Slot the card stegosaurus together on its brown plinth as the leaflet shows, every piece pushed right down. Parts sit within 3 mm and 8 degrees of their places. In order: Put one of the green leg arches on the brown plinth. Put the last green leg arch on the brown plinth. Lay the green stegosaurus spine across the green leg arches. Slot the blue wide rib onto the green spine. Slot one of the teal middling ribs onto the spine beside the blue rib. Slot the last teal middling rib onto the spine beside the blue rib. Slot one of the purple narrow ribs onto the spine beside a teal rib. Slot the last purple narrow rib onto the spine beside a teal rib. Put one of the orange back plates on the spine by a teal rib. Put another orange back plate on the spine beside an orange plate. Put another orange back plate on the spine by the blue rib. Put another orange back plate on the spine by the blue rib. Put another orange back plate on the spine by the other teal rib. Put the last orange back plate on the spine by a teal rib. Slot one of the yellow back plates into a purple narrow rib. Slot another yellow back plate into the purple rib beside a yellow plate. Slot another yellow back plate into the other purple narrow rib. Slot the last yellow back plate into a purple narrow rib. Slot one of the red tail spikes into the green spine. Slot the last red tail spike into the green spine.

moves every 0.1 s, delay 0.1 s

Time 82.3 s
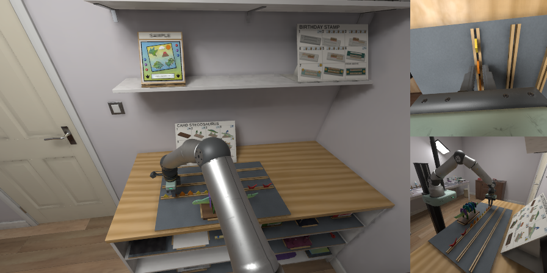C533 R459688389500600500488500599015e507574337

R500501500500499501485
hold
R501500500500500500500
hold
R500498500
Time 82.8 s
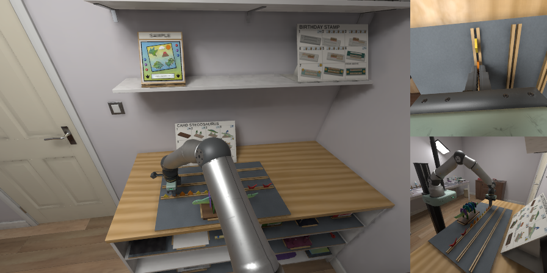C533 R459689389500600500488500599003e508574337

R500489500
R501477499
R506466497
R514461495
R525461490
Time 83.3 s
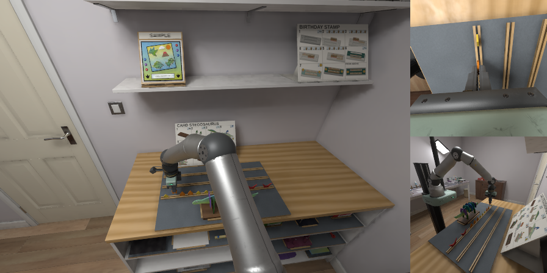C533 R463675388500600500488499599003e512565332

R535464487
R541468484
R544472483
R546475483
R547478482
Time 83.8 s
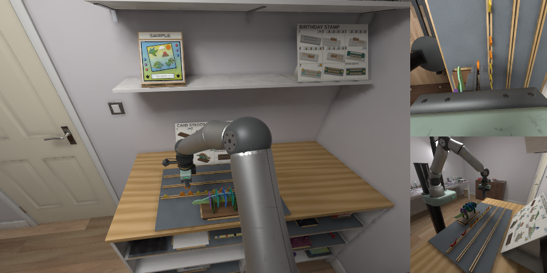C533 R485657379500600501488499599003e527547317

R548481482
R548485482
R546489483
R541494484
R532501488
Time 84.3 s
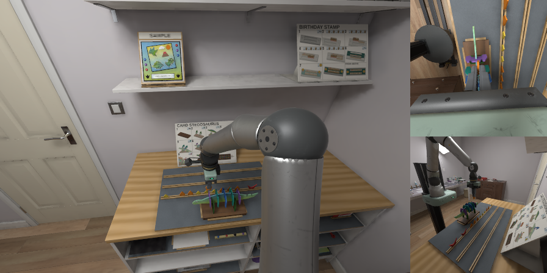C533 R511650369500600500488500599003e538537302

R523507492
R513509495
R504509498
R500506500
hold
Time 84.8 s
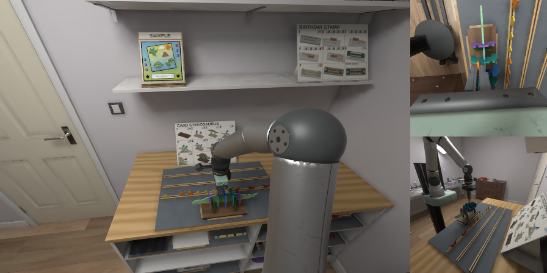C533 R517654367500600500488500599003e540537302

hold
R500500500
R500501500
R500502500
R500504500
R500505500
